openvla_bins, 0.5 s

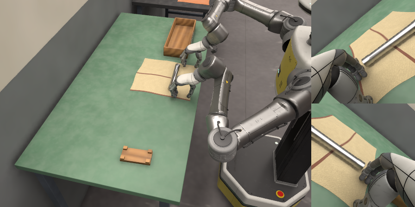R 189 -211 1443, -5 69 72, -97 -22 14, 44, tips 14 20 134, 25 81 135, 6 81 135, -11 81 131. L 130 -47 1281, -4 69 72, 97 22 -15, 43, tips 14 -21 134, 24 -80 135, 6 -81 136, -12 -82 131. Base. Camera 894, 0 -70 -71

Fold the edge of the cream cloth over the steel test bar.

126 130 131 128 128 128 58 129 141 126 128 122 127 128 125 127 128 124 128 125 130 131 128 128 128 56 129 117 126 128 134 127 128 132 127 128 134 128 128 128 128
